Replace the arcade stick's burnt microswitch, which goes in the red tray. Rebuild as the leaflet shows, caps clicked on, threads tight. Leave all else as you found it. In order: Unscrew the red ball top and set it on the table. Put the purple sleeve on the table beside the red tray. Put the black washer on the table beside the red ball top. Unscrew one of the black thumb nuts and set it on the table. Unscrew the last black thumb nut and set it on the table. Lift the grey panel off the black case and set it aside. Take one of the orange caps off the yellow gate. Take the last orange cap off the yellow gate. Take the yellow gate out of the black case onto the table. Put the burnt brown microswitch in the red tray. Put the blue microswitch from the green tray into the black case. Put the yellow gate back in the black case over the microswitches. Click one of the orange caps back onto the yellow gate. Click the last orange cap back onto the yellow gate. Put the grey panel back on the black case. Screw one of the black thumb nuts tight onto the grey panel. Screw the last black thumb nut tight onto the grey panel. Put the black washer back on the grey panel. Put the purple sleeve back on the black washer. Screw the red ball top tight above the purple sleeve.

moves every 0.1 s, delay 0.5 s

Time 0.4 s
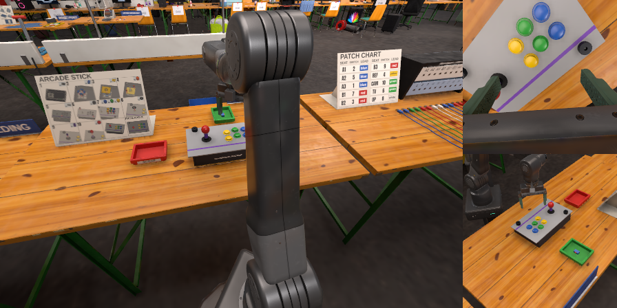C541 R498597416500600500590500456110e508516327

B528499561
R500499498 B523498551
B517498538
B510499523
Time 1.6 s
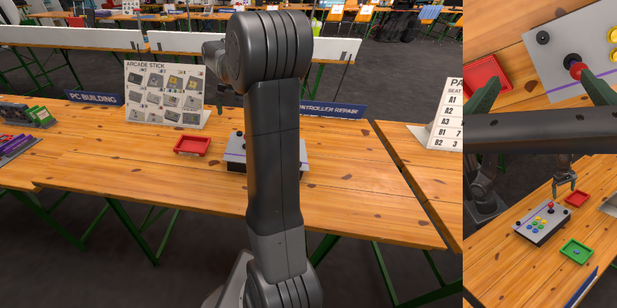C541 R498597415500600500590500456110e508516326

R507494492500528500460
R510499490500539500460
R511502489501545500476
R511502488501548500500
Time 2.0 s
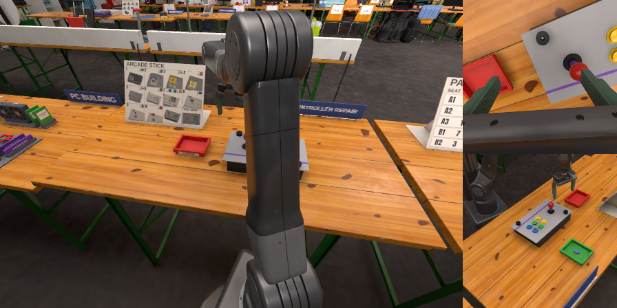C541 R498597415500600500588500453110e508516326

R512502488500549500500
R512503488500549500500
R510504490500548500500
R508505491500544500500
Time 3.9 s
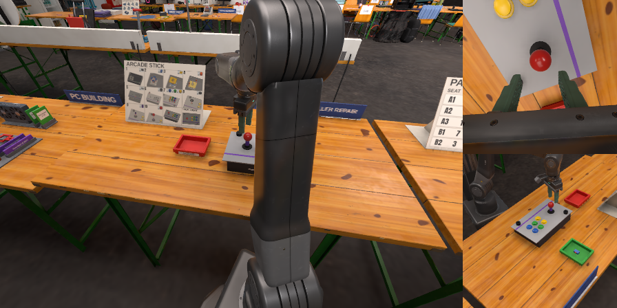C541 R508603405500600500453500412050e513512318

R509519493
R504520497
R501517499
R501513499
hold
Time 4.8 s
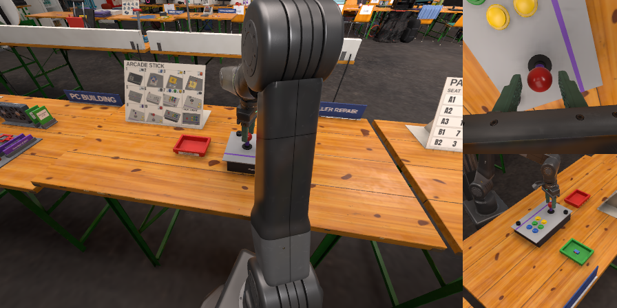C541 R511613403500600500453500412050e513513320

hold
hold
hold
hold
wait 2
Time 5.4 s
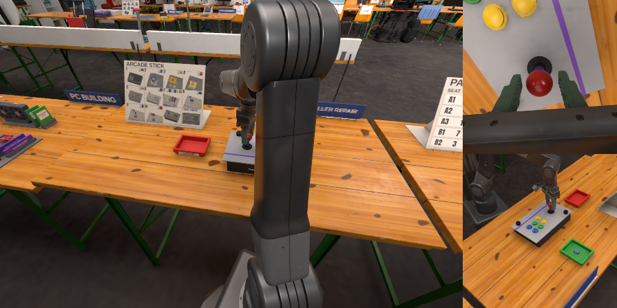C541 R511614403500600500453500412050e513513320

R501500498500500500492
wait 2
R501500499500478500500
R500499499500457500500
R500500499500449500500
R501500499500448500500
R501500499500448500500
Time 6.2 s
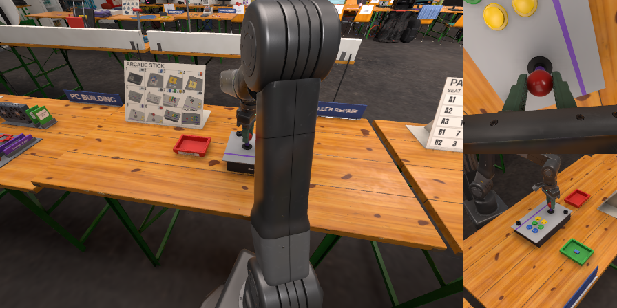C541 R511614403500600500453500412033e513513320

R501500498500448500500
R501500498500448500500
R501500498500449500500
R501500498500449500500
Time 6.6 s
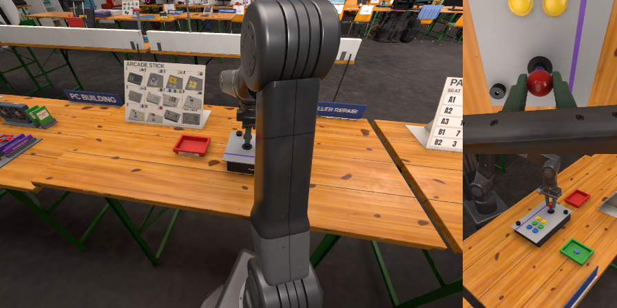C541 R511614403500600500512500401033e513513320

R501500498500448500500
R501500498500448500500
R501499498500449500500
R501500498500449500500
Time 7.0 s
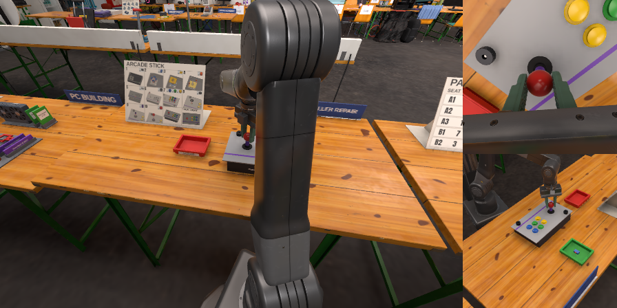C541 R511614403500600500579500439033e513513320

R501500498500448500500
R501500498500448500500
R501500498500449500500
R501499498500449500500
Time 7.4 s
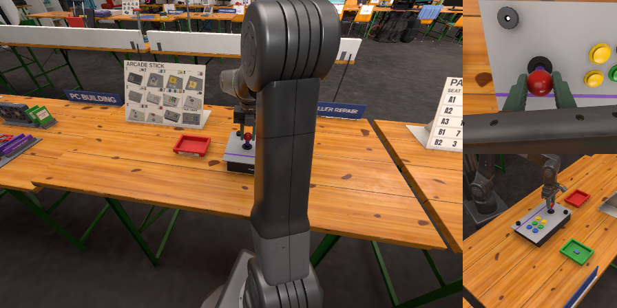C541 R511614403500600500599500513033e513513320

R501499499500448500500
R501500499500448500500
R501500499500449500500
R501500499500449500500
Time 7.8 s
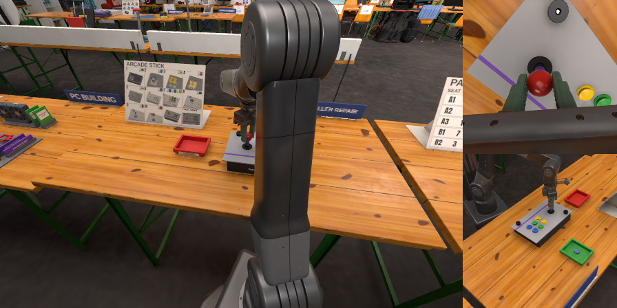C541 R511614403500600500561500579033e513513320

R501500499500448500500
R501500499500448500500
R501500499500448500500
R501500499500449500500
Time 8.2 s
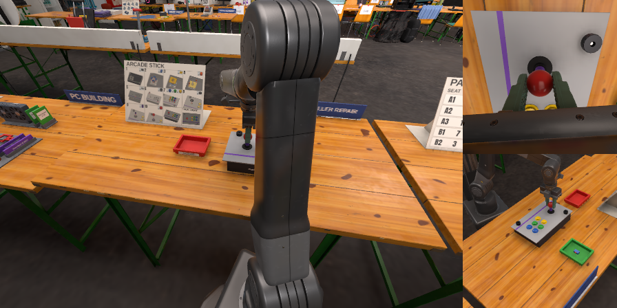C541 R511614403500600500488500599033e513513320

R501500499500452500515
R501500499500468500500
R501500499500487500500
R501500499500497500500
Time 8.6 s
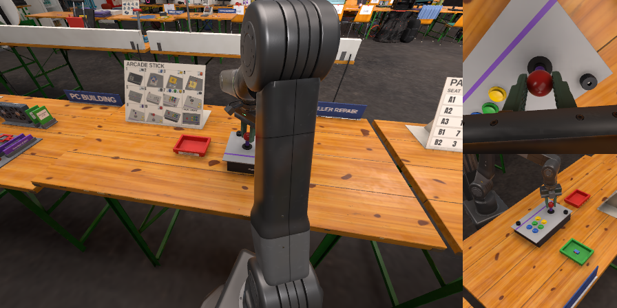C541 R511614403500600500421500562033e513513320

hold
hold
hold
hold
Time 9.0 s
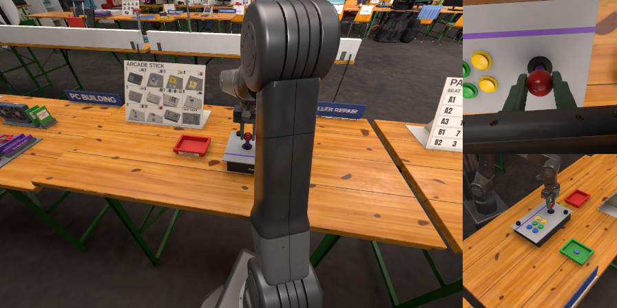C541 R511614403500600500400500509033e513513320

hold
R500499499
hold
hold
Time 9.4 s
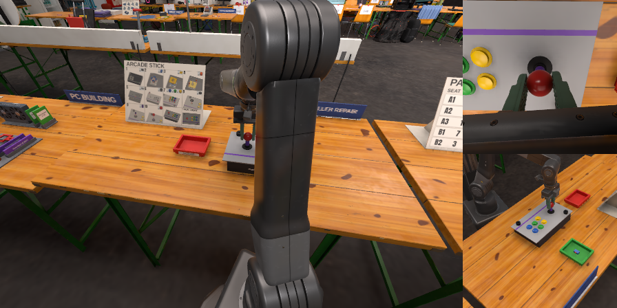C541 R511614403500600500400500508043e513513320

hold
R500499499500522500500
R500499499500544500500
R501499499501552500500
R501499499501552500500
R501499498500552500500
R500500499500553500500
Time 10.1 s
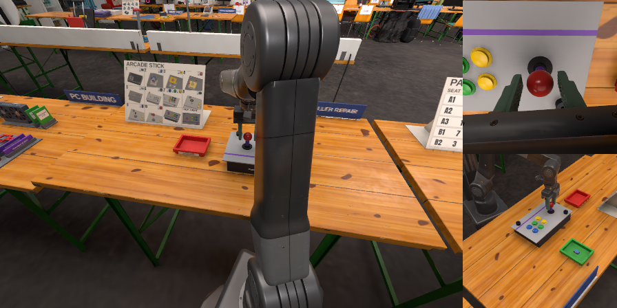C541 R511614403500600500401500512048e513513320

R500500499500553500500
R500499499500553500500
R501499499500553500500
R501499499500552500500
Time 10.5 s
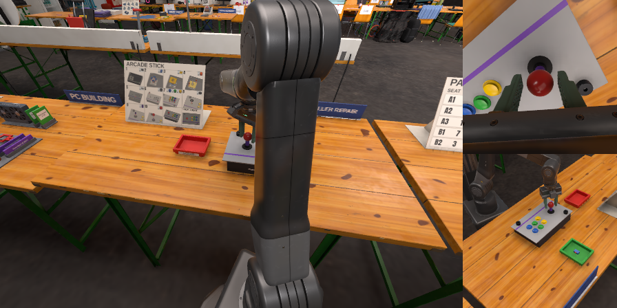C541 R511614403500600500438500578048e513513320

R501499499500552500500
R500499499500553500500
R500500499500553500500
R500500499501552500500
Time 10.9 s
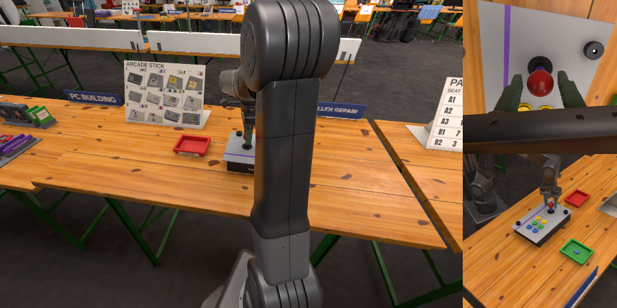C541 R511614403500600500514500599048e513513320

R501499499501552500500
R501499499500553501500
R500499499500553501500
R500499499500552500500
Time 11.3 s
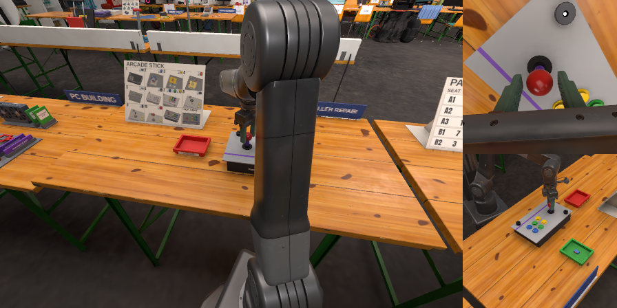C541 R511614403500600500581500559048e513513320

R500499499500552500500
R501500499500553500500
R501500499500553500500
R500499499500552500500
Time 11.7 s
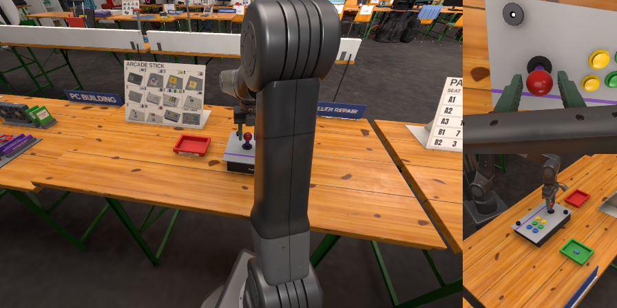C541 R511614403500600500599500483048e513513320

R500499499501552500500
R500499499501553500500
R501499498500553500500
R501499499500549500478
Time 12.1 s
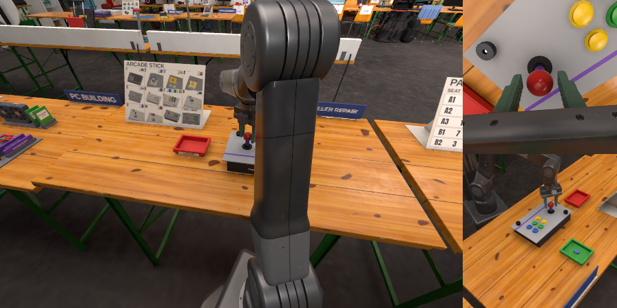C541 R511614403500600500557500418048e513513320

R501500499500532500500
R500500499500513500500
R500499499501504500500
hold
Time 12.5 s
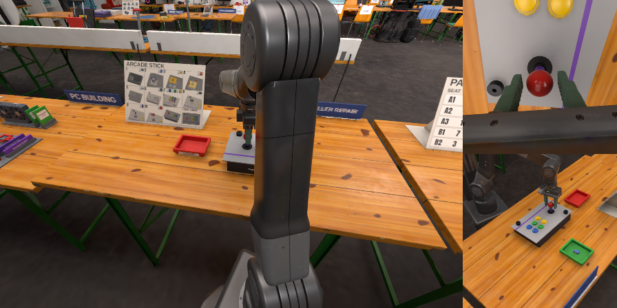C541 R511614403500600500480500402048e513513320

hold
hold
hold
R500499499500477500500
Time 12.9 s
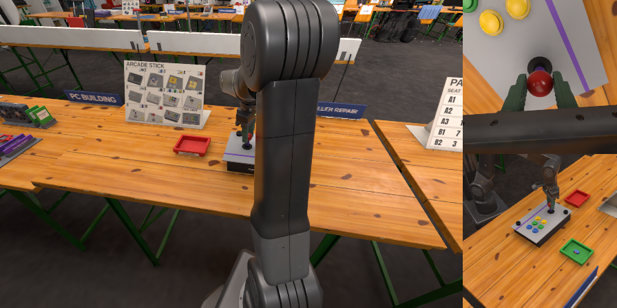C541 R511614403500600500444500417034e513513320

R500499499500455500500
R500499499500448500500
R500499499500448500500
R500499499500447500500
R500499498500447500500
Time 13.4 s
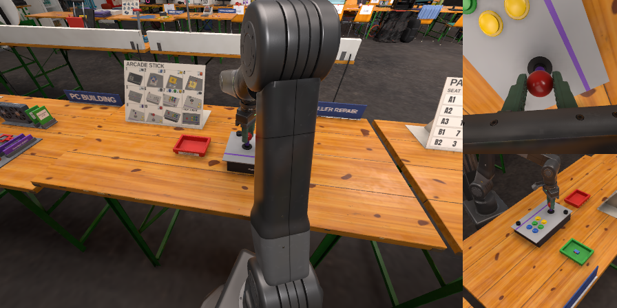C541 R511614403500600500455500411034e513513320

R500499498500447500500
R500499498500447500500
R500499498500448500500
R500499498500448500500
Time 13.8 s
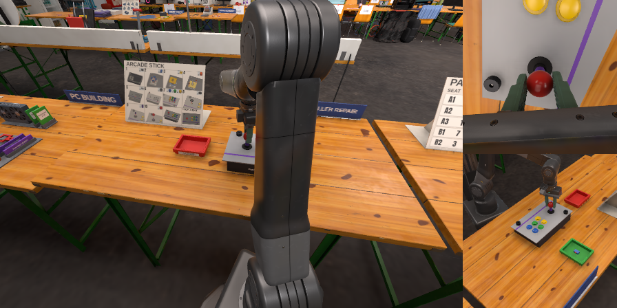C541 R511614403500600500533500406034e513513320

R500499498500447500500
R501499498500447500500
R501499498500447500500
R501499498500447499500
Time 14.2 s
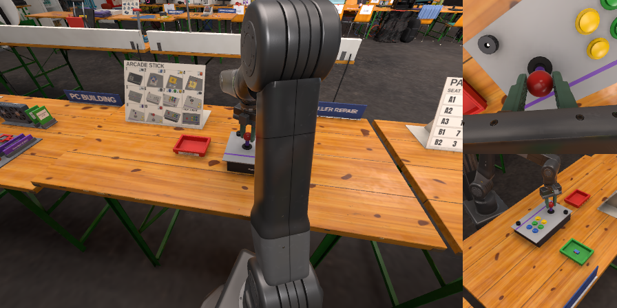C541 R511614403500600501591500458034e513513320

R501499498500448499500
R501499498500448500500
R501499498500447500500
R501499498500447499500
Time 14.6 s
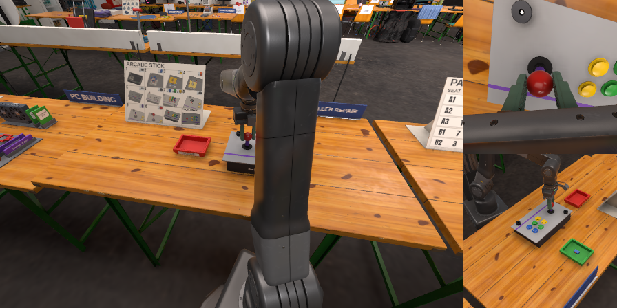C541 R511614403500600500593500536034e513513320

R501499498500447499500
R501499498500447500500
R501499499500447500500
R501499499500448500500
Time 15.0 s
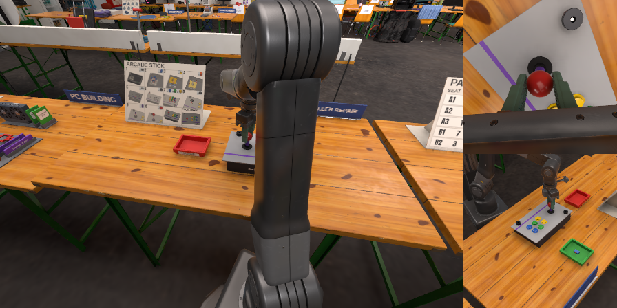C541 R511614403499600500539500592034e513513320

R501499499501448500500
R501499499501447500500
R501499499500447500500
R501499499500451500514
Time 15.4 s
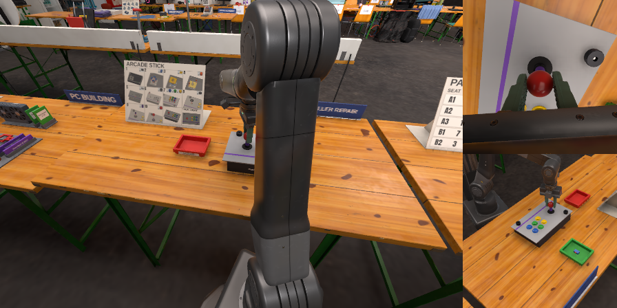C541 R511614403500600500461500592034e513513320

R501499499500468500513
R501499499500486500500
hold
hold
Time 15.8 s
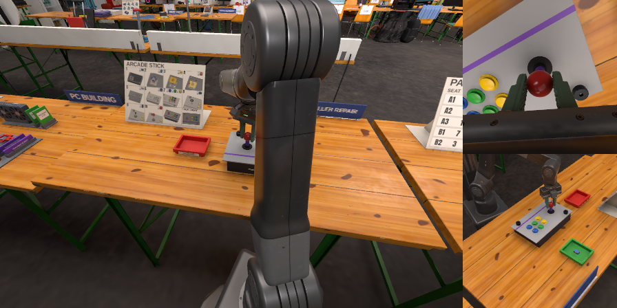C541 R511614403500600500407500536034e513513320

hold
hold
hold
R500500499500522500500
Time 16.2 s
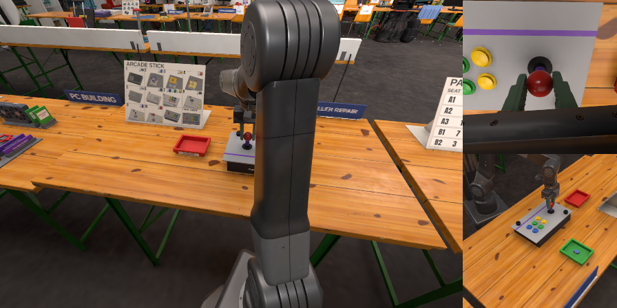C541 R511614403500600500400500507034e513513320

R500500499500544500500
R500499499501552500500
R501499499501553500500
R501499499500553500500
R500499499500552500500
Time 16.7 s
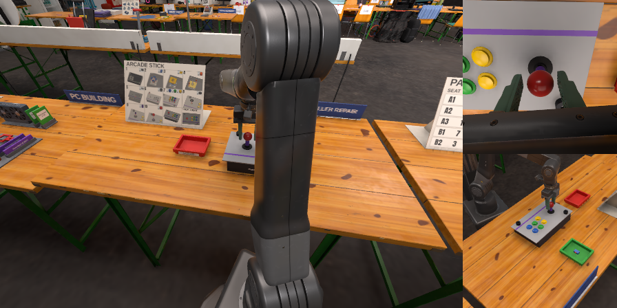C541 R511614403500600500401500511047e513513320

R500499499500552500500
R500499499500553500500
R501500499500553500500
R501500499500553500500
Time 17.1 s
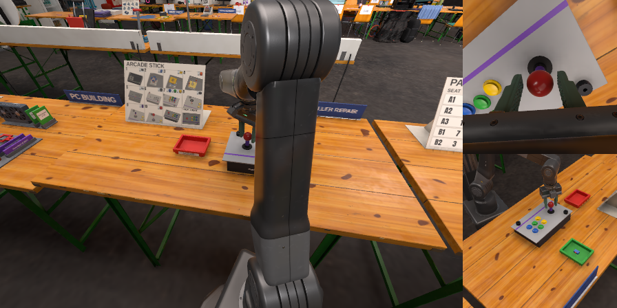C541 R511614403500600500438500578047e513513320

R501499499500553500500
R500499499500552500500
R500499499501552500500
R500499499501553500500
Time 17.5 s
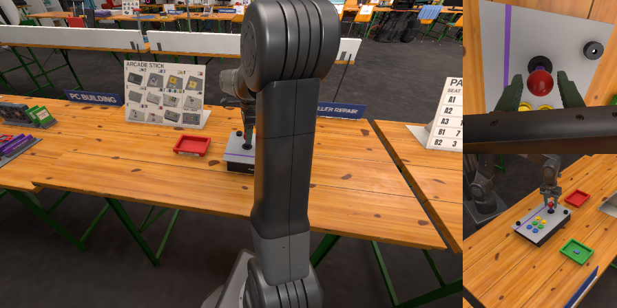C541 R511613403500600500513500599047e513513320

R501499499500553501500
R501500499500552501500
R500500499500552500500
R500499499500553500500
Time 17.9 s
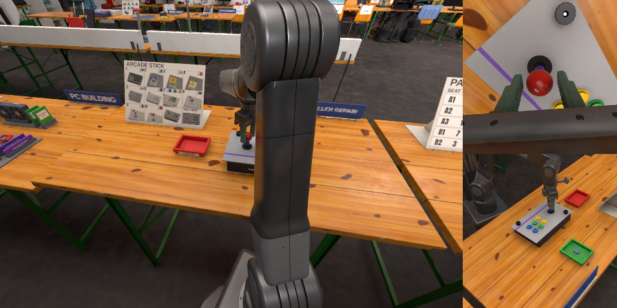C541 R511614403500600500580500560047e513513320

R500499499500553500500
R501499499500552500500
R501499499500552500500
R501499499500553500500
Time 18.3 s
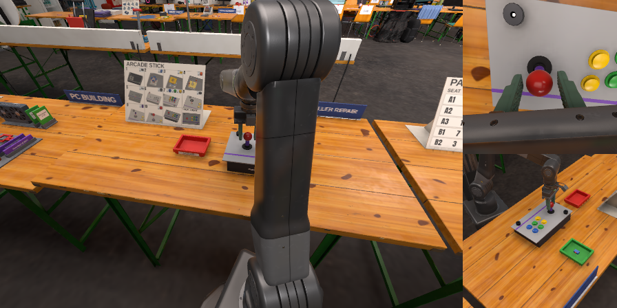C541 R511614403500600500599500484047e513513320

R500500499501553500500
R500500499501553500500
R500499498500552500500
R501499499500549500478
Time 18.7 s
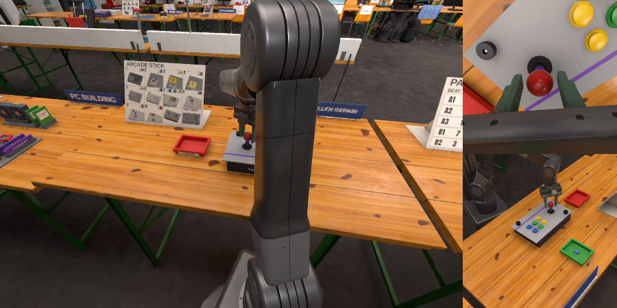C541 R511613403500600500558500418047e513513320

R501499499500532500500
R500499499500513500500
R500499499501504500500
hold
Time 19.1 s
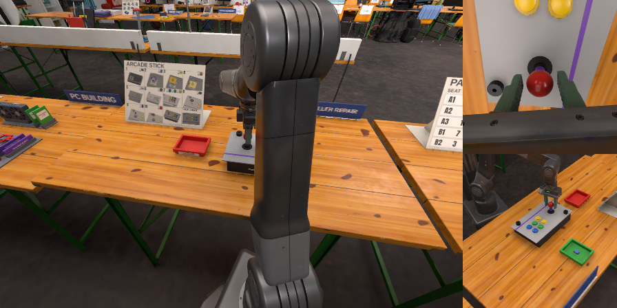C541 R511614403500600500481500402047e513513320

hold
hold
R501499499500500500491
hold
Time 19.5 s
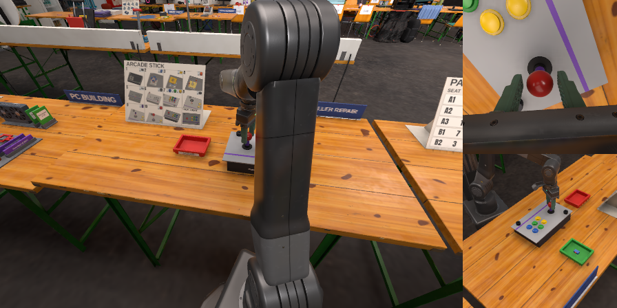C541 R511613403500600500444500417034e513513320

hold
R500499499500477500500
R500499499500455500500
R500499499500448500500
R501499499500448500500
R501499499500447500500
R501499499500447500500
